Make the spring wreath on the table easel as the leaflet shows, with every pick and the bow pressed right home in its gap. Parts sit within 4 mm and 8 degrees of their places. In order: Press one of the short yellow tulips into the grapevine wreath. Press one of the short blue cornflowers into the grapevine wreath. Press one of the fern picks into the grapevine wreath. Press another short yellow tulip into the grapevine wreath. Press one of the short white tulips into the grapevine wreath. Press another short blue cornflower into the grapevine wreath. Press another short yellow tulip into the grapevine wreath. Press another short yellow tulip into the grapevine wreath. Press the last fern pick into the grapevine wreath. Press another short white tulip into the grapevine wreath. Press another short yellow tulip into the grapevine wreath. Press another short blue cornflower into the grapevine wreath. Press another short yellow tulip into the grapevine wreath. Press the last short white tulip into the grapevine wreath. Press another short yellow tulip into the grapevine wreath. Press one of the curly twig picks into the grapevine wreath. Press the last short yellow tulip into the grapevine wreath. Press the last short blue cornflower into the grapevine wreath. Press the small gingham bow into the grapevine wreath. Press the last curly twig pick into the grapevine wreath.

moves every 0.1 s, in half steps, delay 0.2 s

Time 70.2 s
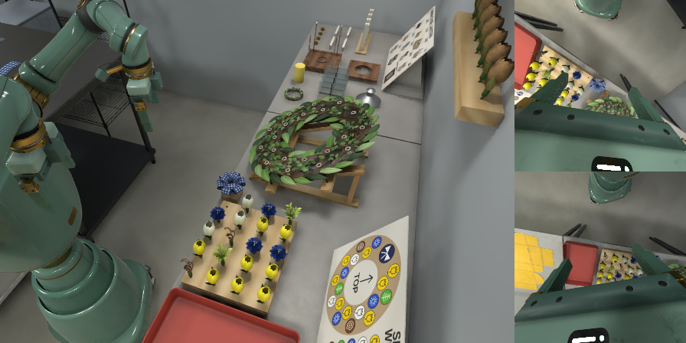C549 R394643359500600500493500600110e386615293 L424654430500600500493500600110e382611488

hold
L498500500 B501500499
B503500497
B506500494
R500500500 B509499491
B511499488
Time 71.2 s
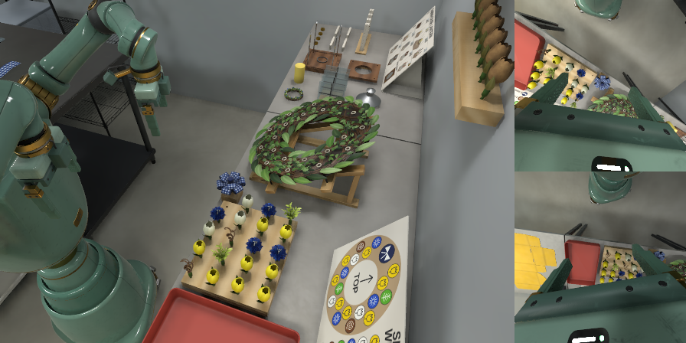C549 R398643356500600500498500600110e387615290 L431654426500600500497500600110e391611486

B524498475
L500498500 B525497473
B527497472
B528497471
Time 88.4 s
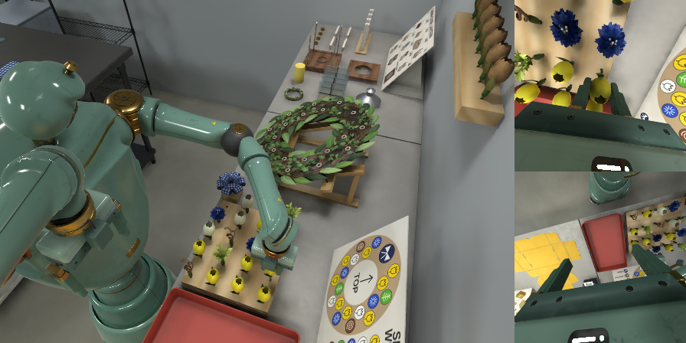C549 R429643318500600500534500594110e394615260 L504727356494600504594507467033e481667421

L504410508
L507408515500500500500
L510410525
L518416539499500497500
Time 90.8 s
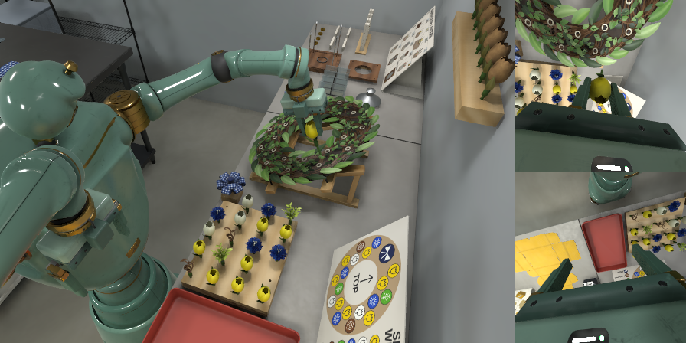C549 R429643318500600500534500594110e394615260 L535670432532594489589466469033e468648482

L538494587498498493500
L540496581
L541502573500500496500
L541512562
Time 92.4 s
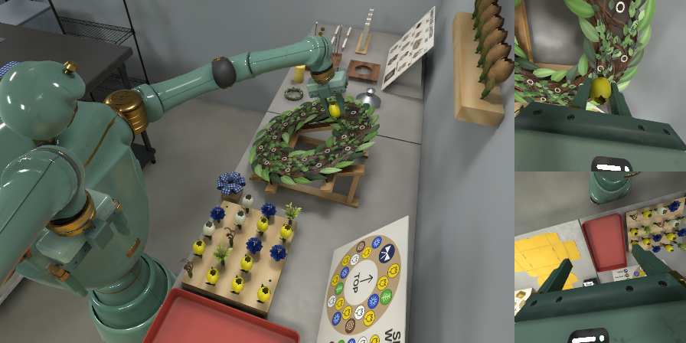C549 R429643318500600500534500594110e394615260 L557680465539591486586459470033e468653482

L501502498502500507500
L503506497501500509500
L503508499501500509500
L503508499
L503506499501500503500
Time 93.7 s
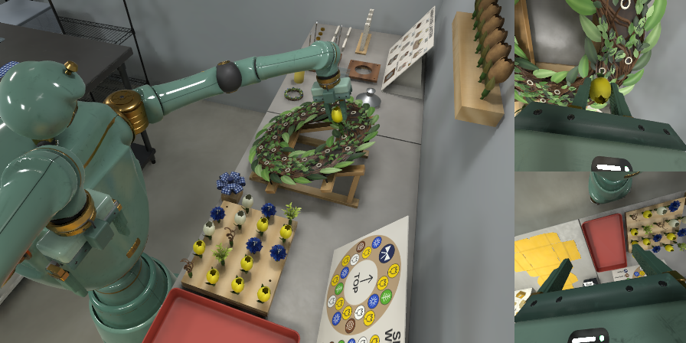C549 R429643318500600500534500594110e394615260 L559685464532594487589465469033e472653476

L504510500
L505510498e502496494
L505512498
L505512498
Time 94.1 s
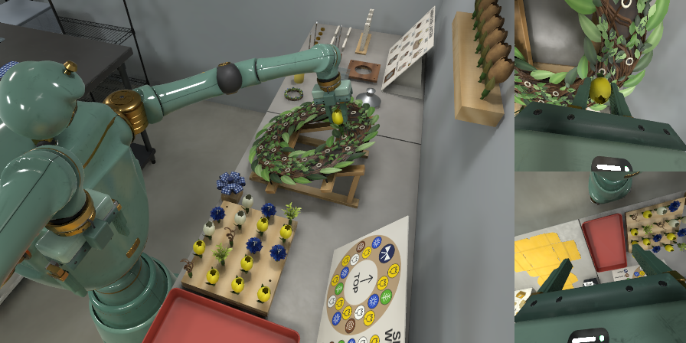C549 R429643318500600500534500594110e394615260 L560687463532594487589465469033e472654475

L507514498
L500498500
hold
hold
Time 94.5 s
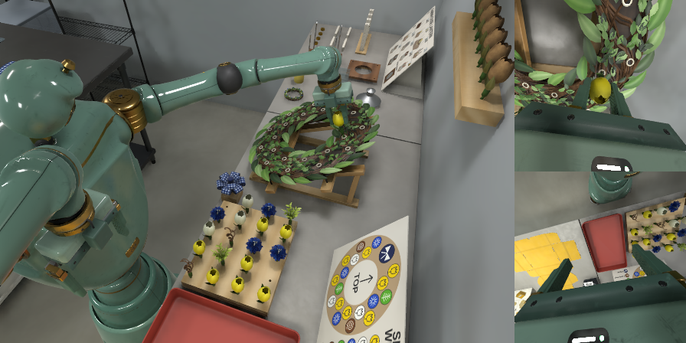C549 R429643318500600500534500594110e394615260 L561688463532594487589465469033e473653474

hold
hold
hold
hold
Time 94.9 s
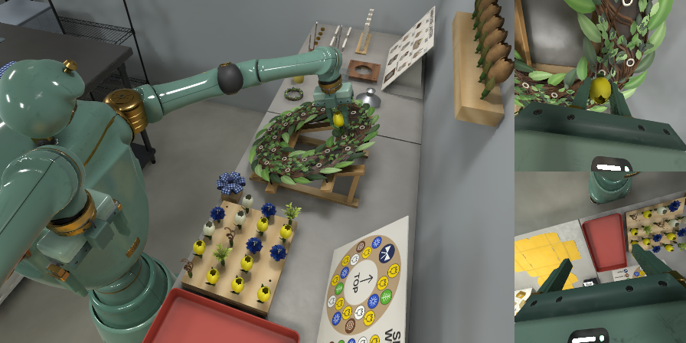C549 R429643318500600500534500594110e394615260 L561688463532594488589466469033e473654474

L500498500
L502502501
L503504499
L504506500
L504508500
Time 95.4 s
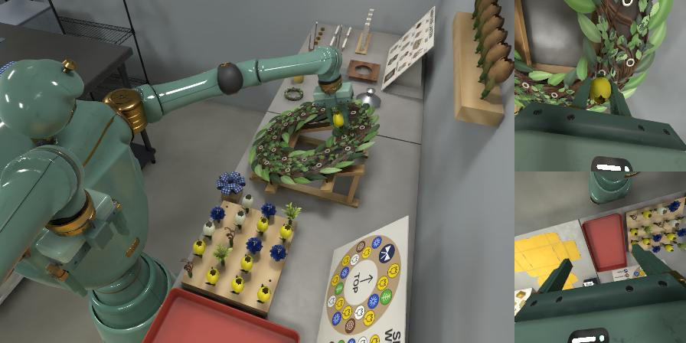C549 R429643318500600500534500594110e394614260 L561688463532594487589466469033e473653474

L506512500
L507514498
L507514498
L507514498
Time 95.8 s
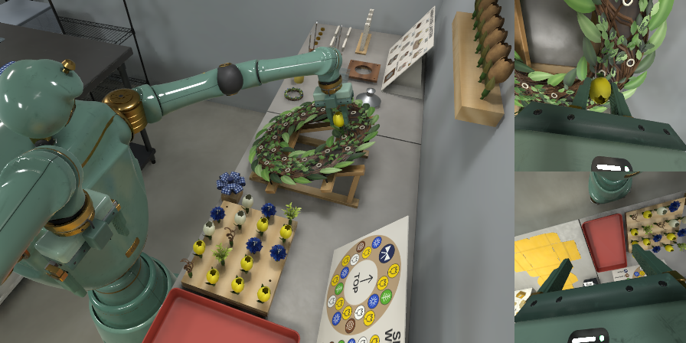C549 R429643318500600500534500594110e394614260 L561689463532594487589466469033e473654473

L507514498
L507512498
L507512498
L507512498
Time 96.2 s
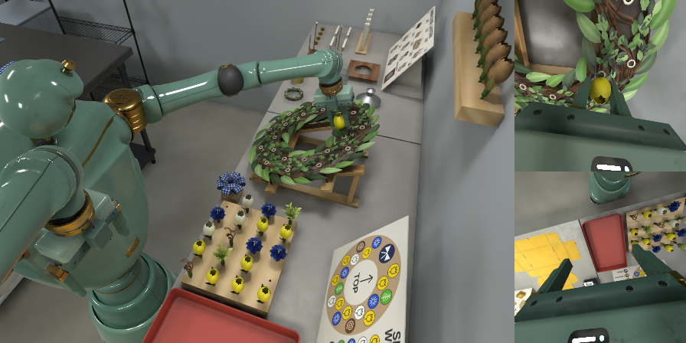C549 R429643318500600500534500594110e394615260 L562691463532594487589466469033e474654473

L507512498
L507514498
L507516498
hold
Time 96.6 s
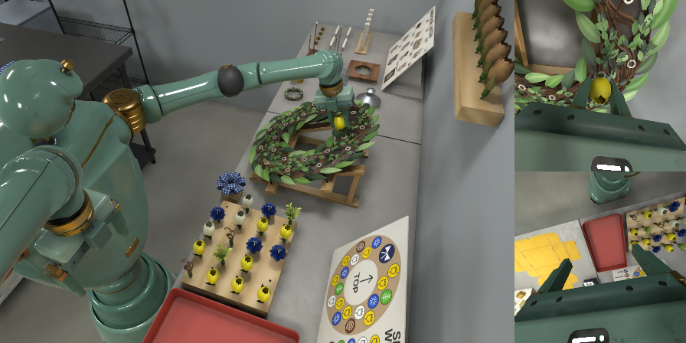C549 R428643318500600500534500594110e394614260 L562691463532594487589466469033e474654472

hold
L509518499
L510520497
L510522497
L511524498
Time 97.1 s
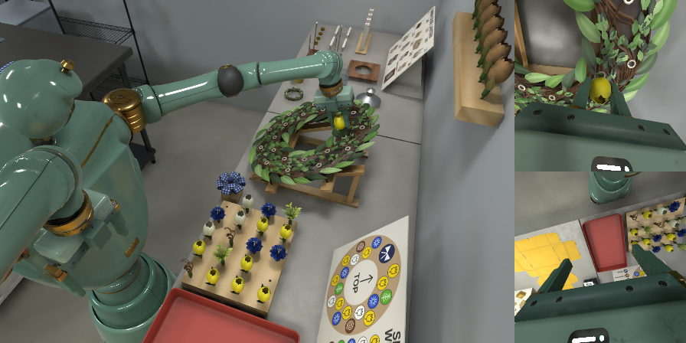C549 R428643318500600500534500594110e394615260 L562691463532594487589466469033e474654472

hold
hold
L507516498
L504510500
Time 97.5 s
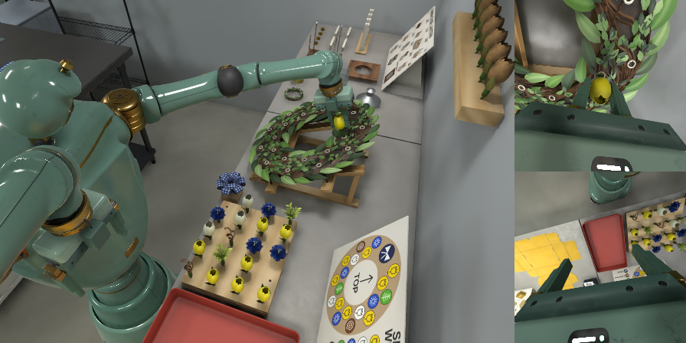C549 R428643318500600500534500594110e394615260 L562691463532594487589465469033e474654471

L501502498
L498496499
L497492501
L496488500
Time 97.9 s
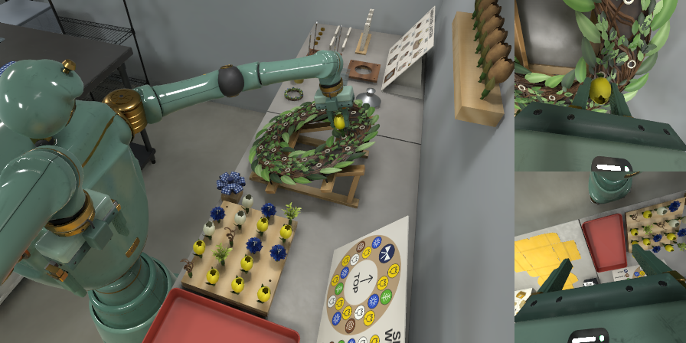C549 R429643318500600500534500594110e394615260 L562691463532594488589466469033e474655472

hold
hold
hold
hold
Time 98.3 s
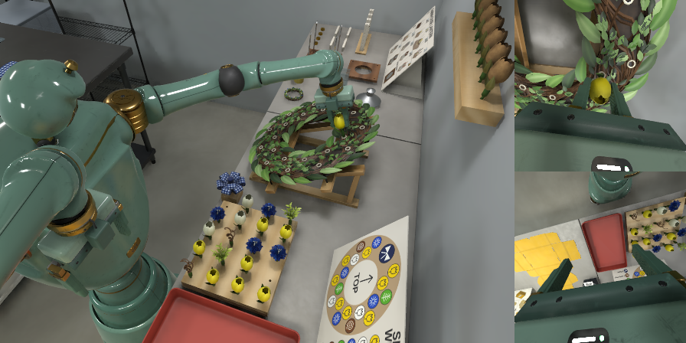C549 R429643318500600500534500594110e394614260 L562691463531594488589466469033e473654473

hold
L500496500
L501500498
L503504499
L504510500
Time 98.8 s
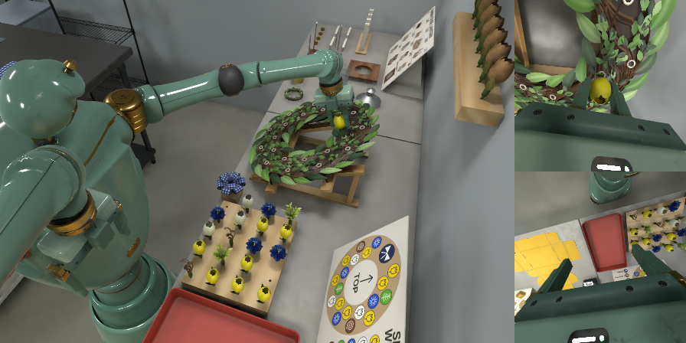C549 R429643318500600500534500594110e394614260 L562690463532594487589466469033e473654473

L504512500
L505516498
L507516498
L507518498
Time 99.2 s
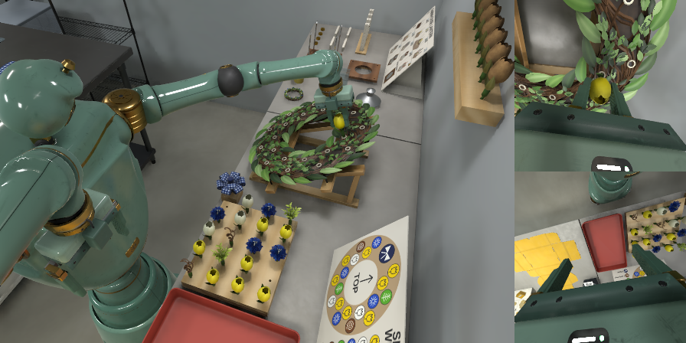C549 R429643318500600500534500594110e394614260 L562691463532594487589466469033e474654472

hold
hold
hold
L505514498
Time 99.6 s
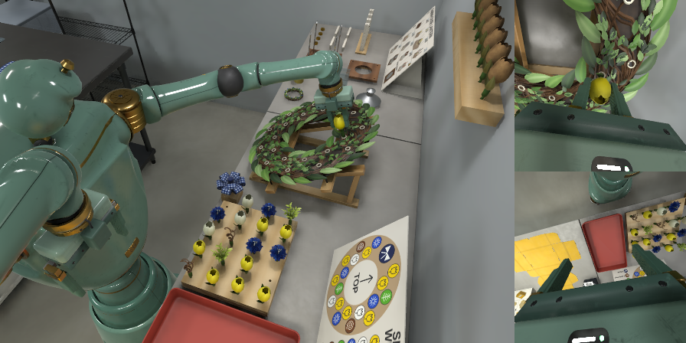C549 R428643318500600500534500594110e394614260 L562691463532594487589465469033e474655472

L504510500
L503506499
L503504499500502500519
hold
hold
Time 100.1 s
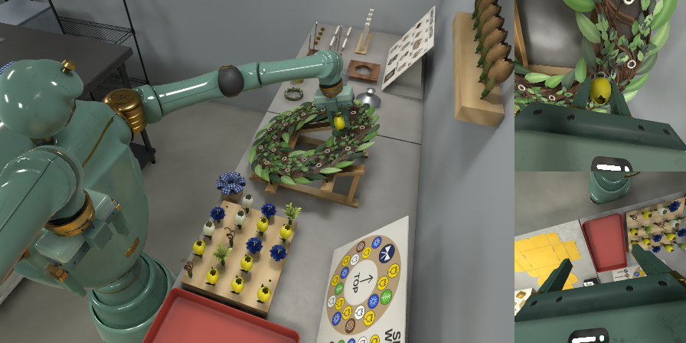C549 R429643318500600500534500594110e394615260 L562691463532594488589466469033e474655472

hold
hold
hold
hold
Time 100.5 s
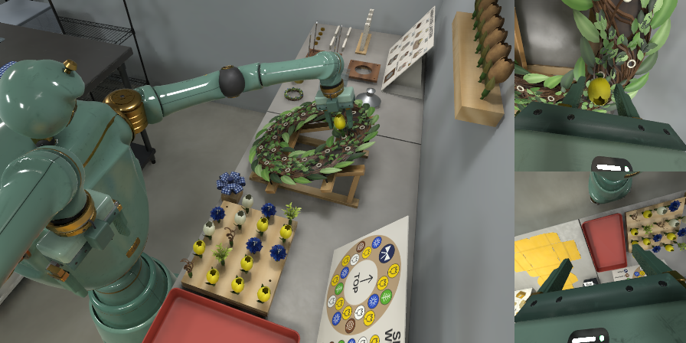C549 R429643318500600500534500594110e394614260 L562692463532594487589466469052e474655472

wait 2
L495492502
L492486504
L488474504
L483464505
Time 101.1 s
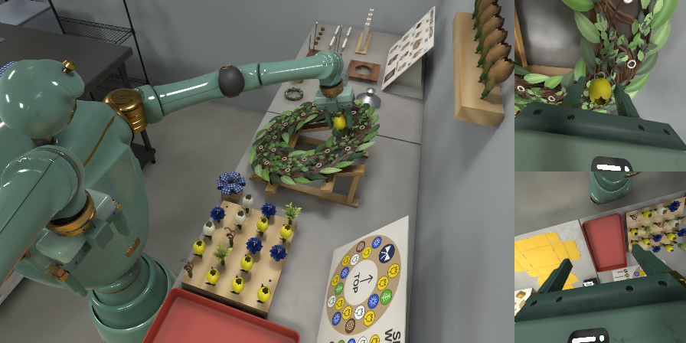C549 R429643318500600500534500594110e394614260 L562691463532594487589466469052e474655473

L477452504
L470444502
L458438487
L449442466
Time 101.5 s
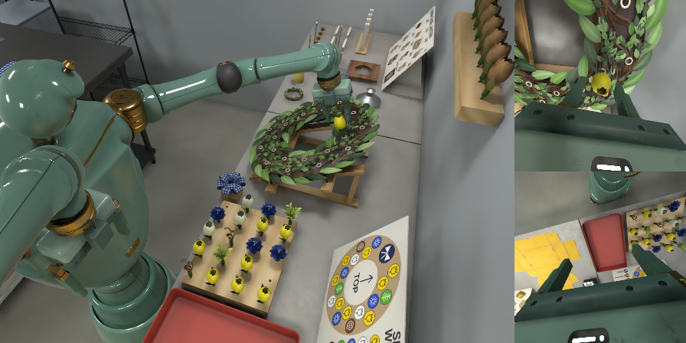C549 R429643318500600500534500594110e394614260 L559685464532594487588466469052e472653476

L447458442501500503500
L449476424500500504500e491488512
L454492412500500506500
L456500411501500509510
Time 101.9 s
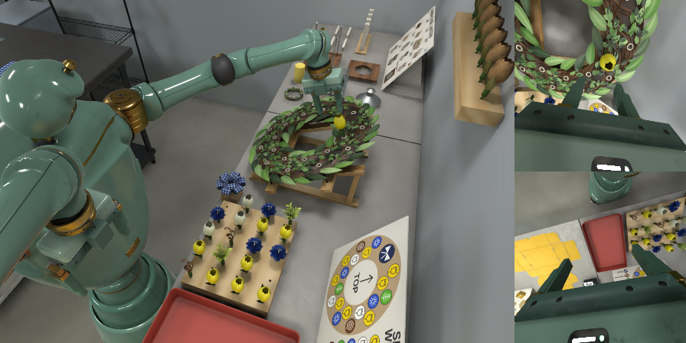C549 R429643318500600500534500594110e394614260 L550673458532594488588465469052e467650482

L459506410503500510500
L458508407503500510500
L458512407503500510500
L459516410502502511500
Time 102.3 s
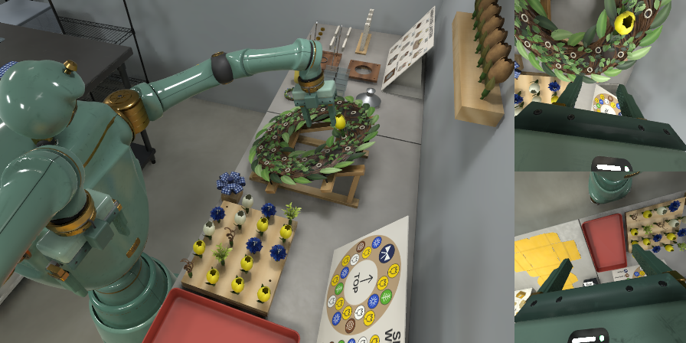C549 R429643318500600500534500594110e394615260 L541673440528595490590470469062e468649481

L459524414502502511500
L461534415504500512500
L462542420504500512500
L461546421504500512500
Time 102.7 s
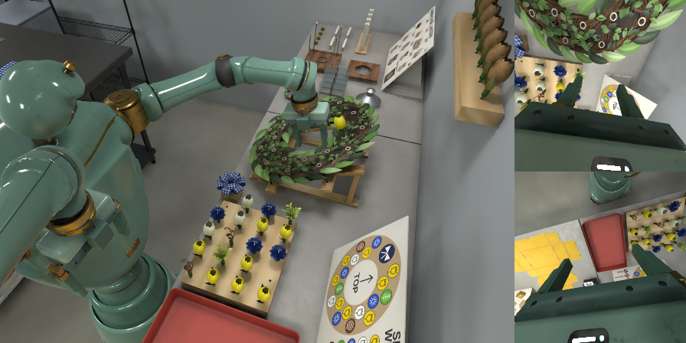C549 R429643318500600500534500594110e394615260 L532676421522597492592477468062e472648474

L463552427504500512500
L466554430504500512500
L466560432502500511500
L467560434503500510500
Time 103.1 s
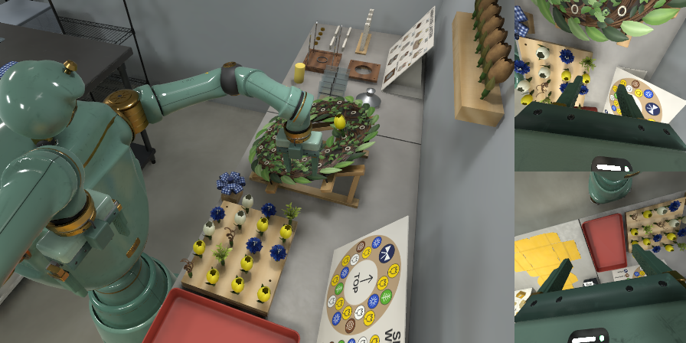C549 R429643318500600500534500594110e394615260 L525686405513599495594486468062e477649465

L467560434503502510500
L467556432503500510500
L466560432502500507500
L467562432502500505500
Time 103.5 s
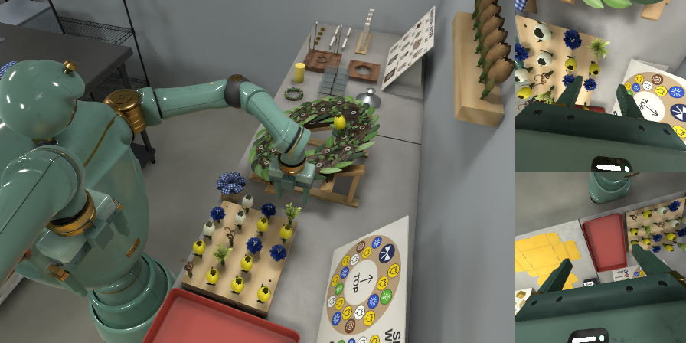C549 R429643318500600500534500594110e394615260 L518699391506600498594494467062e481654455

L471568440502500505500
L478570451
L485570465
L489568477
